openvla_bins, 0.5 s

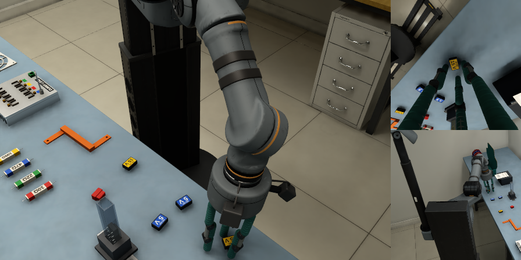R 51 220 773, -13 75 64, 71 52 -47, 40. Base. Camera 705, 0 -73 -68

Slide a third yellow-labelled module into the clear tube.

128 128 128 128 128 128 0 128 128 128
